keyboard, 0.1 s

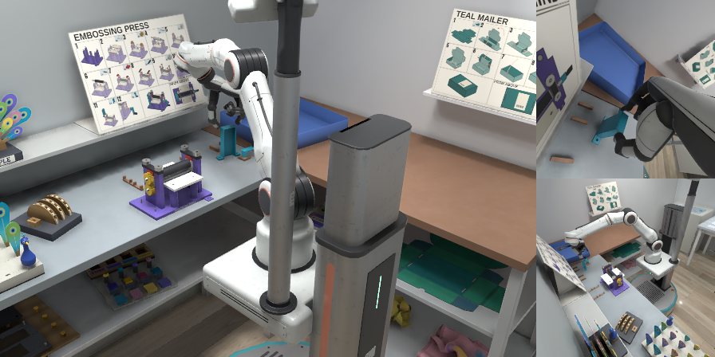R -124 760 1893, 7 99 -10, 83 0 55, 38, tips 22 25 167, 22 108 169, 9 62 105, -14 57 94, -30 56 84. Base. Camera 889, 1 46 89, 100 -2 0

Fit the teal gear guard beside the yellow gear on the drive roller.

> f4
